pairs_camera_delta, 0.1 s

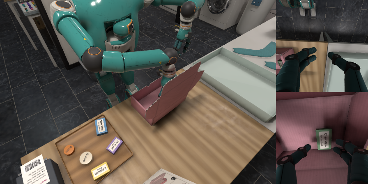R 160 26 809, 13 74 67, 79 -48 38, 62, tips 0 -38 145, 12 44 146, -12 38 147. L 257 -237 927, 6 70 71, 81 -45 37, 29, tips 0 24 146, 12 -23 147, -12 -23 147. Base. Camera 1480, -2 -66 -75

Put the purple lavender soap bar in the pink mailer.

R: position x=-16 y=-19 z=-38 rotation rx=+0.0 ry=+1.6 rz=+1.9 grip=-3 thumb thumb_x=+0 thumb_y=+0 thumb_z=+0 index index_x=+0 index_y=-6 index_z=+1 middle middle_x=+0 middle_y=+0 middle_z=-1 | L: position x=+0 y=+0 z=+0 grip=-1 thumb thumb_x=+0 thumb_y=+0 thumb_z=+0 index index_x=+0 index_y=+0 index_z=+0 middle middle_x=+0 middle_y=+0 middle_z=+0 | base forward=+0 left=+0 turn_left=+0.0
